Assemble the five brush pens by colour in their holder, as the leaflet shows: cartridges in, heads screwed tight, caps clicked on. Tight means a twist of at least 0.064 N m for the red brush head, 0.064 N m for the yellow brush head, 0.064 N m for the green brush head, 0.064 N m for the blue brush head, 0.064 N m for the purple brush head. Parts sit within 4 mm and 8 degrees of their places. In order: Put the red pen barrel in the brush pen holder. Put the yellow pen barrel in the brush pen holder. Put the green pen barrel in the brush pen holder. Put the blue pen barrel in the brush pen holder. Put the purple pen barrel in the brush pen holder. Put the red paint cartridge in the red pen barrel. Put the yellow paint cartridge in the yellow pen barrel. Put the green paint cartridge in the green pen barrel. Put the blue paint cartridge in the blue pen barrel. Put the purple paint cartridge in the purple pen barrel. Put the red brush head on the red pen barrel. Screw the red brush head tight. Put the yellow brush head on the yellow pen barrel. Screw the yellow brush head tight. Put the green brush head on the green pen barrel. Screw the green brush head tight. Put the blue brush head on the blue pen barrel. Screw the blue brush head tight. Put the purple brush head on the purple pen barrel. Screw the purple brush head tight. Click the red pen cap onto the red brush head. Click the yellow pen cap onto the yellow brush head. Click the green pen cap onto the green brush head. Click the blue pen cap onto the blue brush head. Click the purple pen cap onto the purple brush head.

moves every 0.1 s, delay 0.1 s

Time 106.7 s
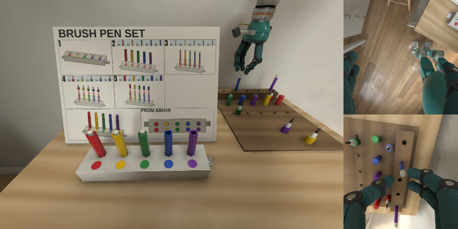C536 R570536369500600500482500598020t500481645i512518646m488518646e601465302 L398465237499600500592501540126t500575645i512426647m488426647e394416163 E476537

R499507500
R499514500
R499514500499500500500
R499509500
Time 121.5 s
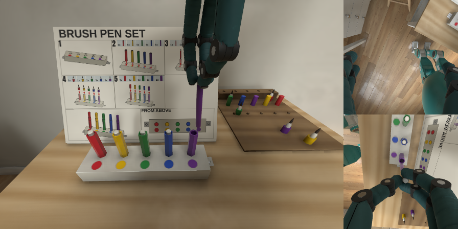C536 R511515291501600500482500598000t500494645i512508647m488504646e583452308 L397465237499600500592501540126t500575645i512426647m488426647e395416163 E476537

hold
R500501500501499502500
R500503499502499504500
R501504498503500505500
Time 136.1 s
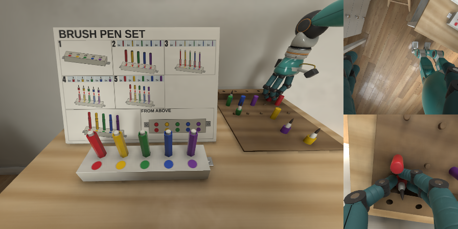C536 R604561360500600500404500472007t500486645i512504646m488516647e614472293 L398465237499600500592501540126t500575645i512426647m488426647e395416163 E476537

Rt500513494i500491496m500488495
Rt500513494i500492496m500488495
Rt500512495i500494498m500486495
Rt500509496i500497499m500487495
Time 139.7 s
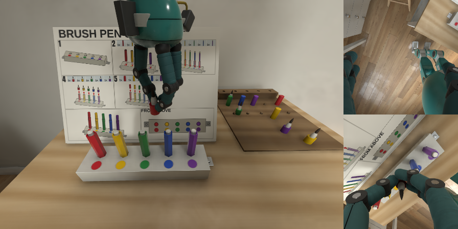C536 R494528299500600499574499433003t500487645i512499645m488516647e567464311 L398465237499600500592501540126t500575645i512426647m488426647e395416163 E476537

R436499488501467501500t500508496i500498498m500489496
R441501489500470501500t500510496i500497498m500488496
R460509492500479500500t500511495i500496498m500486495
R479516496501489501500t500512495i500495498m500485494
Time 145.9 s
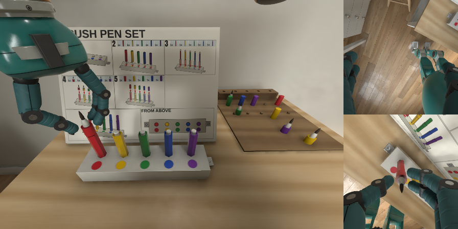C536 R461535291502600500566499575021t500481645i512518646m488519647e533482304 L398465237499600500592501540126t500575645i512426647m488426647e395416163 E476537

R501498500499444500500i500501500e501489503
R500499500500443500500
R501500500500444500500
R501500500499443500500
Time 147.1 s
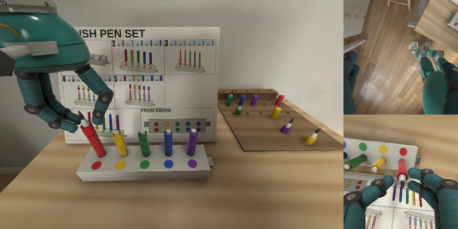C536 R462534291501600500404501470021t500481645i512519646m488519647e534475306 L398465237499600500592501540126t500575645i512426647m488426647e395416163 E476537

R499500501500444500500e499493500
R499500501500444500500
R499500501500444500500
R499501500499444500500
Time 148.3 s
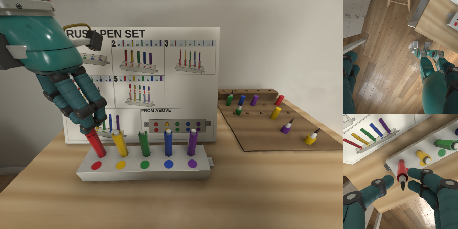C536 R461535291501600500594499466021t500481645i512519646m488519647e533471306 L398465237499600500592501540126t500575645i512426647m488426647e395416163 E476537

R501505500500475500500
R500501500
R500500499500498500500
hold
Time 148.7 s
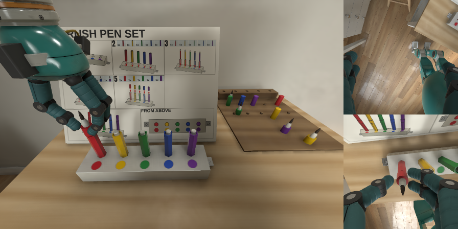C536 R461537291501600500600499497021t500481645i512519646m488519647e533472306 L398465237499600500592501540126t500575645i512426647m488426647e395416163 E476537

R500500500
Rt500503500i500496500m500496500
Rt500504500m500495500
Rt500504500i500496500m500495500
Rt500504500i500495500m500495500
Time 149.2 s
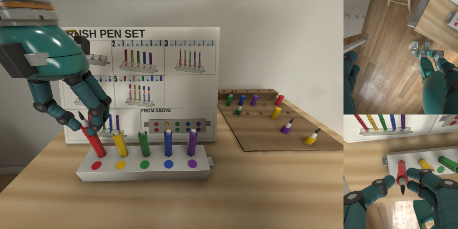C536 R461537291501600500600499497016t500483645i512516646m488516647e533472306 L398465237499600500592501540126t500575645i512426647m488426647e395416163 E476537

Rt500504500m500494500
Rt500499500i500495500m500499499
Rt500505498i500497499m500495498
Rt500512495i500493497m500491496
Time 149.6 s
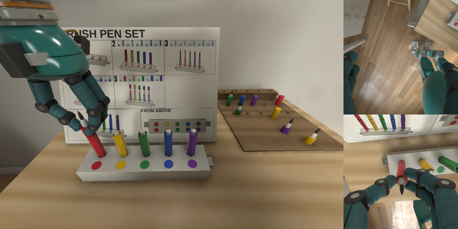C536 R461537291501600500600499497012t500484646i512513647m488513647e533472306 L398465237499600500592501540126t500575645i512426647m488426647e395416163 E476537

R500500500500503500500t500517492i500490495m500488495
R500501501500518500500m500488495e500498500
R500501501500534500500t500515493i500489495m500487495
R500501501500547500500t500514494
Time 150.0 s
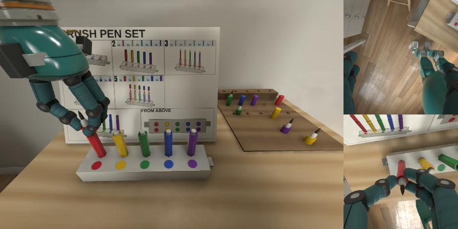C536 R461537291501600500599499486009t500487644i512512646m488512646e533471306 L398465237499600500592501540126t500575645i512426647m488426647e395416163 E476537

R500501501500554500500
R501501501500556500500
R501501501500556500500e501501500
R501501501500556499500
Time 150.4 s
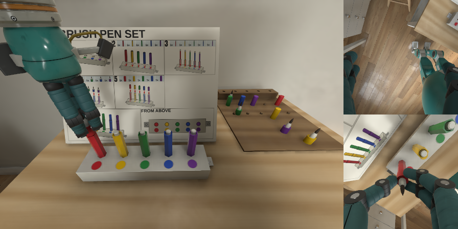C536 R461537292501600500563499422008t500487644i512512646m488512646e534473306 L398465237499600500592501540126t500575645i512426647m488426647e395416163 E476537

R501501501500557499500
R501501500500557500500
R501501500501556500500
R501501500501556499500
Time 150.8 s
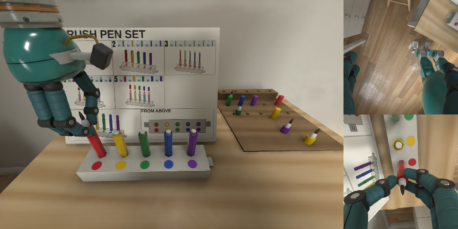C536 R461538292501600499484499401008t500487645i512512646m488512646e534475306 L398465237499600500592501540126t500575645i512426647m488426647e395416163 E476537

R501501499500556500500e501503500
R501501499500557500500
R501501499500557500500
R501501499500557500500
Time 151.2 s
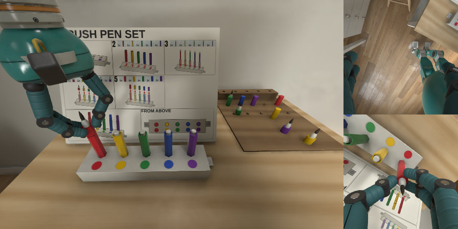C536 R462538291501600500423500437008t500487645i512512646m488512646e535476306 L398465237499600500592501540126t500575645i512426647m488426647e395416163 E476537

R500501499500557499500
R500501499500557499500
R500501499500557500500e500504500
R500501499501556500500
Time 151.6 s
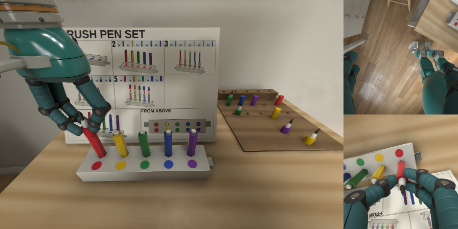C536 R462538291501600500403501526008t500487645i512512646m488512646e534479305 L397465237499600500592501540126t500575645i512426647m488426647e395416163 E476537

R499501500500556500500
R499501500500557500500
R499501500500556499500
R499501500500556499500
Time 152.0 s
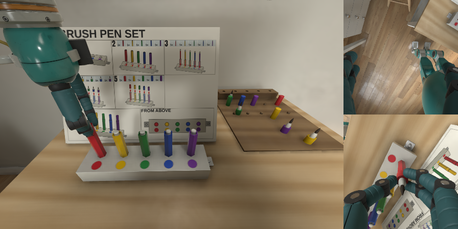C536 R461537291501600500455501589008t500487645i512512646m488512646e534482305 L398465237499600500592501540126t500575645i512426647m488426647e395416163 E476537

R499501500500556500500e499506498
R499501500501557500500
R499501500501556500500
R499501501500551500500
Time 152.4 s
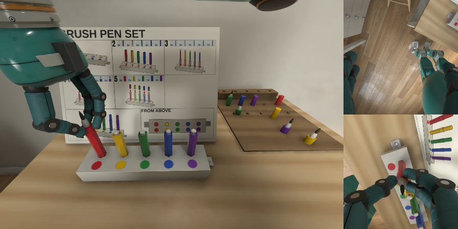C536 R461537291501600500535500594008t500487645i512512646m488512646e534485304 L398465237499600500592501540126t500575645i512426647m488426647e395416163 E476537

R499501501500542500500
R500501501500526500500
hold
R500501500
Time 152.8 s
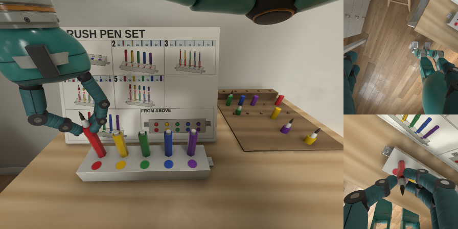C536 R461537291501600500582500557008t500487645i512512646m488512646e533488302 L398465237499600500592501540126t500575645i512426647m488426647e395416163 E476537

hold
Rt500511496i500492497m500491497
R500500500t500504499i500497499m500497499
Rt500499500i500501500m500501500
R500499500t500498500i500502500m500502500
R500498500500497500500t500497500i500503500m500503500
R500496500500483500500t500497500i500503500m500503500e500492502
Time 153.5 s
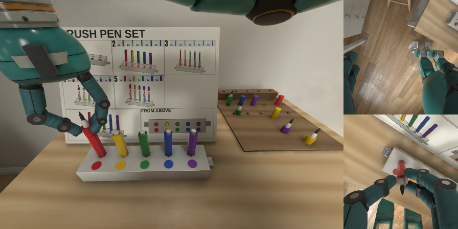C536 R461537291501600500583500556012t500485645i512514646m488513647e533488302 L398465237499600500592501540126t500575645i512426647m488426647e395416163 E476537

R500495500500466500500e500488504
R501494500500453500500i500502500m500503500e501488504
R501496499500447500500t500499500i500502500e501490503
R501497500500444500500
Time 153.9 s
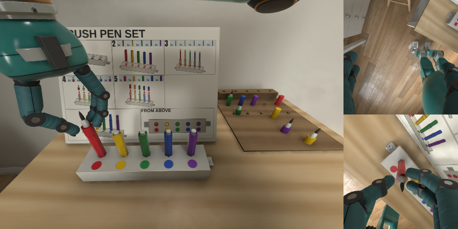C536 R461535291501600500551500586018t500482645i512516646m488516647e534484304 L398465237499600500592501540126t500575645i512426647m488426647e395416163 E476537

R501500500499443500500t500499500
R501500500499444500500
R501500501500443500500
R501500501500443500500
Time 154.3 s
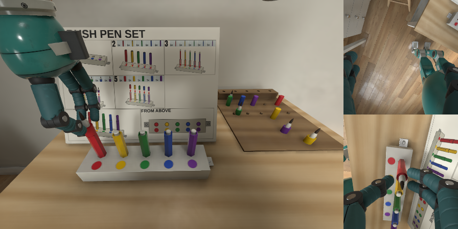C536 R461535291501600500471501596020t500481645i512518646m488518647e534481305 L398465237499600500592501540126t500575645i512426647m488426647e395416163 E476537

R501500500499443500500
R501500500499443500500e501491502
R500500501500444500500
R500500502500444500500
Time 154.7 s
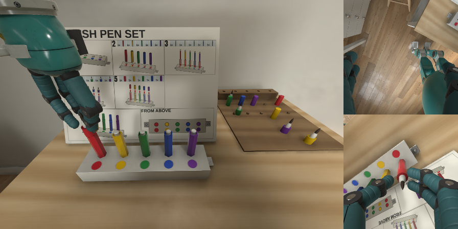C536 R462535291501600500409501542021t500481645i512518646m488518647e534478305 L398465237499600500592501540126t500575645i512426647m488426647e395416163 E476537

R500500501499443500500
R500500501499444501500
R499500501500444501500
R499500501500443500500
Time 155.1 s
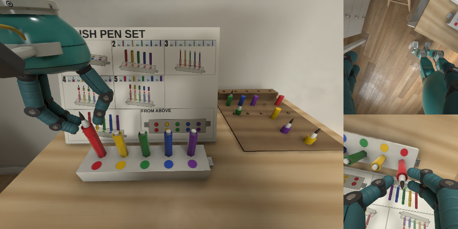C536 R462535291501600500404501471021t500481645i512518646m488518647e535476306 L398465237499600500592501540126t500575645i512426647m488426647e395416163 E476537

R499500501500443500500e498492500
R499500500500443500500
R499500500500444500500
R499500500500444500500
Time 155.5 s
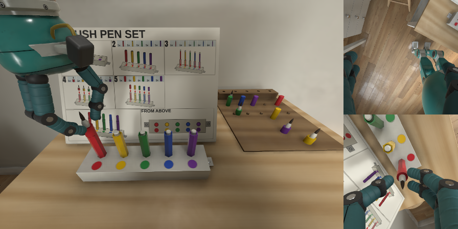C536 R461535292501600500467500405021t500481645i512518646m488518647e534474306 L398465237499600500592501540126t500575645i512426647m488426647e395416163 E476537

R499500500500444500500
R499500500500443500500
R499500499499443500500
R499501499499444500500e499495501
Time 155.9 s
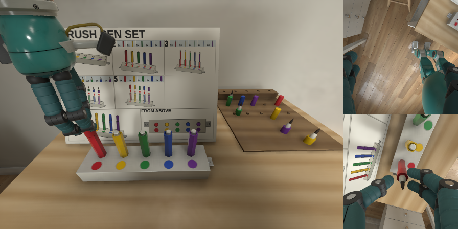C536 R461535292501600500549500413021t500481645i512518646m488518647e534473306 L398465237499600500592501540126t500575645i512426647m488426647e395416163 E476537

R499504499500444500500
R499506499500449500500
R499506499500457501500
R500505500500475501500
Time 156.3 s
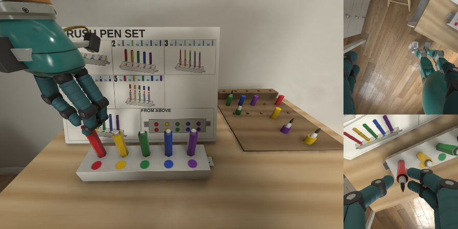C536 R461536291501600500597499474021t500481645i512518646m488518647e533472306 L398465237499600500592501540126t500575645i512426647m488426647e395416163 E476537

R501502500500491500500
hold
hold
Rt500504500i500497500m500495500
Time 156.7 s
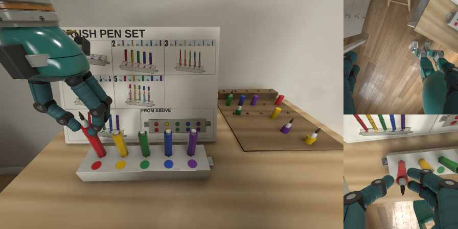C536 R461537291501600500600499497021t500481645i512518646m488518647e533472306 L398465237499600500592501540126t500575645i512426647m488426647e395416163 E476537

Ri500496500
Rt500504500i500496500m500494500
Rt500504500i500496500m500494499
Rt500499500i500496500m500499499
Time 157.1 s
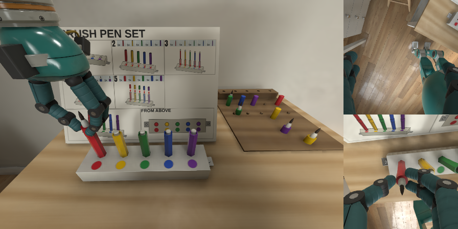C536 R461537291501600500600499497013t500484645i512514646m488514647e533472306 L398465237499600500592501540126t500575645i512426647m488426647e395416163 E476537

Rt500499500i500495500
Rt500505498i500498499m500496498
Rt500512496i500496498m500491498
R500500500500503500500t500514495i500494497m500490497
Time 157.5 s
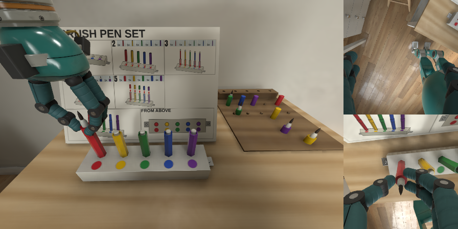C536 R461537291501600500600499497011t500484645i512512647m488512646e533472306 L398465237499600500592501540126t500575645i512426647m488426647e395416163 E476537

R500501500500518500500t500511496i500493497
R500501501500534500500i500492497
R500501501500546500500e500501500
R500501501500553500500
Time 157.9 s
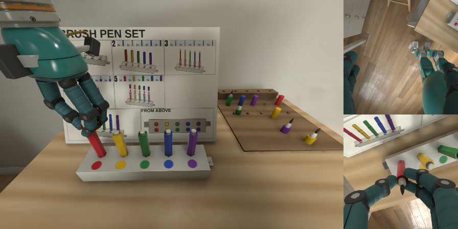C536 R461537291501600500596499471009t500486645i512512646m488512647e533473306 L398465237499600500592501540126t500575645i512426647m488426647e395416163 E476537

R501501501500556500500t500511495i500492497m500490496
R501501501500556500500t500513494i500490496m500488495
R501501501501556499500t500514494i500489496m500487495
R501501501501557499500t500515494e500502499
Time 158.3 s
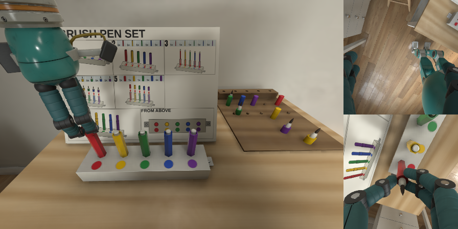C536 R461537292501600499536499407009t500487645i512512646m488512646e534474306 L398465237499600500592501540126t500575645i512426647m488426647e395416163 E476537

R501501500500557500500
R501501500500557500500
R501501500500557500500
R501501500500556500500
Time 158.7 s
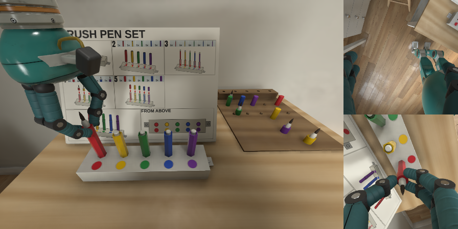C536 R461538292501600500455500411008t500487645i512512646m488512646e534476306 L398465237499600500592501540126t500575645i512426647m488426647e395416163 E476537

R501501499500556500500e501503500
R501501499500557500500
R501501499500557499500
R500501499500556499500
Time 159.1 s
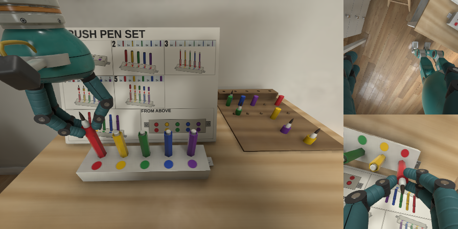C536 R462538291500600500403500474008t500487645i512512646m488512646e535478305 L398465237499600500592501540126t500575645i512426647m488426647e395416163 E476537

R500501499501556499500
R500501499501557500500
R500501499500557500500
R499501499500557500500e499506499
